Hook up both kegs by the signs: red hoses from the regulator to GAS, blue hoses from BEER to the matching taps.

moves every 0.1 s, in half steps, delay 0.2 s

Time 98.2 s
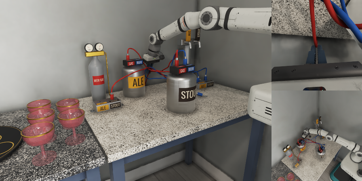C518 R518568554476592531423501437006e585488465

R484496523523500512500
R491496513
hold
R499500503501500502500
R500500500
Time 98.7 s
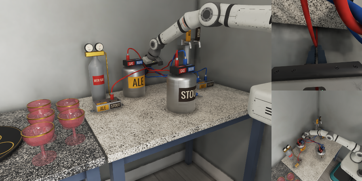C518 R514569559469584545422505437006e585486464

hold
hold
hold
R500492500
R500484500
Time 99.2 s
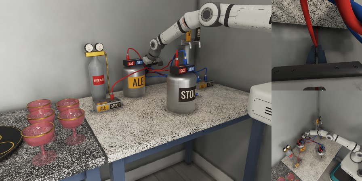C518 R514569560469584545422505437006e585486464

R500480500
R500480500
R500482500
R500482500
R500488500
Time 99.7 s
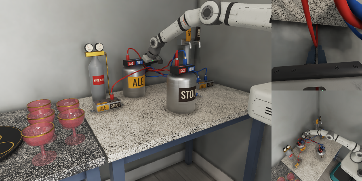C518 R514566560469584545422505437006e585484464

hold
hold
hold
hold
hold
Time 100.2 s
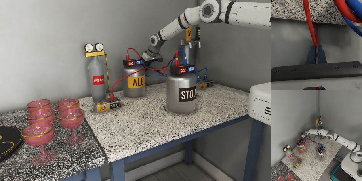C518 R514564560469584545422505437006e586483463

R500488500
R500476500
R500468500
R500470500
R500482500
hold
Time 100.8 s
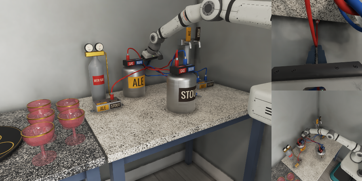C518 R514559560469584545422505437006e586480463

hold
hold
R500490500
R502480499
R503466497
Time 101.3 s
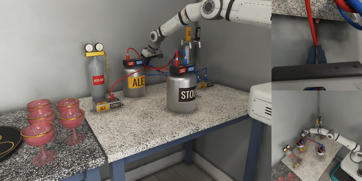C518 R514557560469584545422505437006e586479463

R505458496
R509448491
R516444486
R525440478
R531440471500502500500
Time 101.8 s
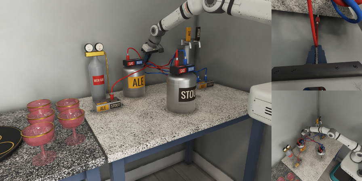C518 R516547558468583545422505437006e588470460

R538440467500510500500
R544446467499518498500
R549450467499528498500
R551454466499534498500
R549456467500536500500
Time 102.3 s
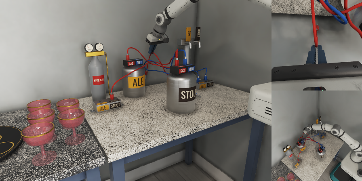C518 R526533551474583549416505446006e594450453

R546458470500532500500
R540464473499528498500
R534470478499524498500
R525478482500518500500
R521484488500514500500
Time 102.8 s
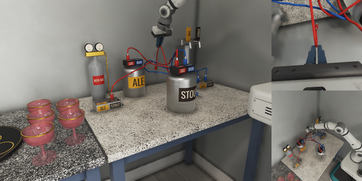C518 R536523543488583554405505470006e598438445

hold
R504496498
hold
hold
hold
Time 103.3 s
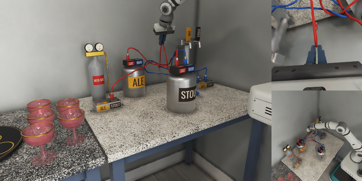C518 R539521542491583554403505476006e599436443

hold
hold
hold
hold
hold
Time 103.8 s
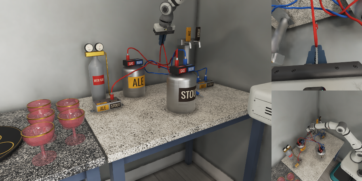C518 R539521542491583554403505476006e599436443

hold
hold
hold
hold
hold
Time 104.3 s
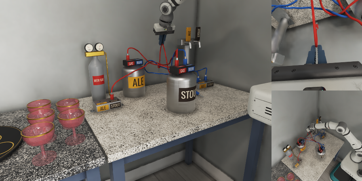C518 R539521542491583554403505476006e599436443

hold
hold
hold
hold
hold
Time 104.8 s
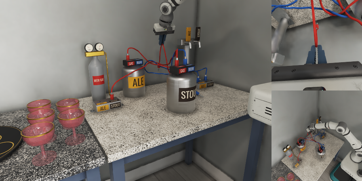C518 R539521542491583554403505476006e599436443

hold
hold
hold
R505498496500506500500
R512496492500510500500
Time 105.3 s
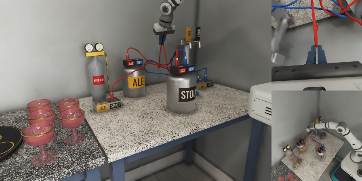C518 R539521542491583554403505476006e599436443

R517494488502516499500
R523490487504522498500
R526488484504528498500
R530488480503532497500
R536488477503536497500
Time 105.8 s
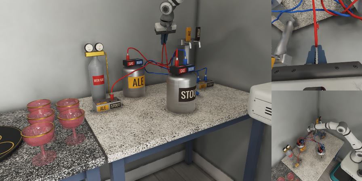C518 R543520539500582557401506491006e599434441

R539486476505538498500
R541486475505538498500
R539486476505538498500
R539486474503540497500
R539486474503540497500
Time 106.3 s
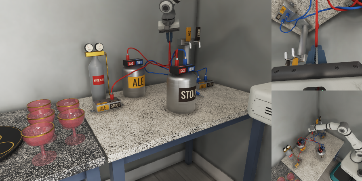C518 R553516533520580557403507523006e599432437

R540486473505540498500
R540486473505540498500
R540488473505540498500
R539490474503540497500
R541496475503538497500
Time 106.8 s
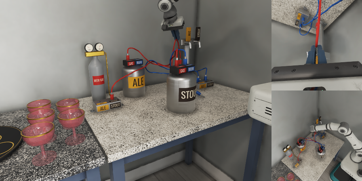C518 R563513527540577550417507555006e598431435

R542502477501538497500
R545506478500540496500
R546508479500540496500
R544510480502540495500
R545510478502540495500
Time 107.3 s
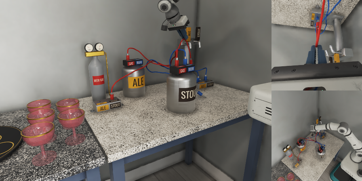C518 R573514521556575534441508580006e598433438

R543510478500540496500
R543510478500538496500
R546514479500540496500
R549520478501540497500
R554532478501540497500
